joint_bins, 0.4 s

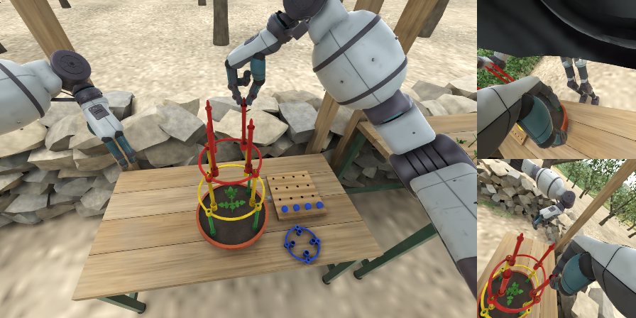R joints 79 26 -43 102 84 -93 -13, 635 14 639, -1 0 -100, 20 98 0, 0, tips 22 45 153, 25 70 155, 9 55 83. L joints 91 69 -81 96 124 -96 -98, 546 393 482, -2 -1 -100, 60 80 -2, 56, tips 22 -19 153, 33 -96 154, 9 -96 154. Torso joints 548. Head 3 46. Camera 136 4 909, 70 4 -72, 5 -100 0

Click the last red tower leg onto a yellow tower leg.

123 129 127 128 125 131 125 0 127 129 128 128 127 127 128 128 127 128 127 128 127 128 128 128 120 128 128 128 128 128 128 128 128 128 128 128 128
